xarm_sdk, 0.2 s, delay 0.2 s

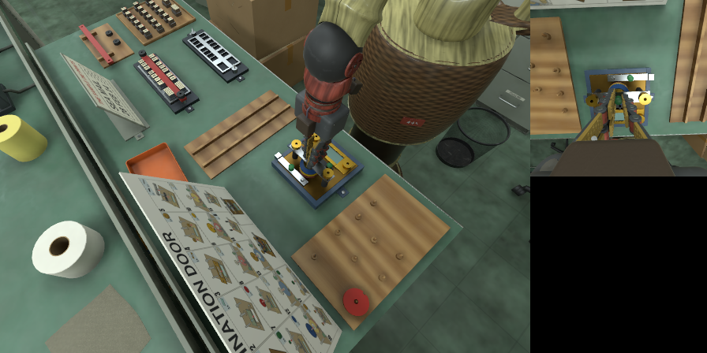R 436 -266 97, 0 0 -100, -60 -80 0, 12. Base. Camera 784 -268 635, -44 -15 -88, -24 97 -4
arm.set_servo_cartesian([435.7, -265.9, 97.4, -180.0, 0.2, -36.7])
arm.set_gripper_position(80)
base.move(0.0, 0.0, 0.0)

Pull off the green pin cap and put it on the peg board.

arm.set_servo_cartesian([435.3, -265.3, 101.8, -180.0, 0.3, -36.7])
arm.set_gripper_position(1)
base.move(0.1, -0.1, 0.0)
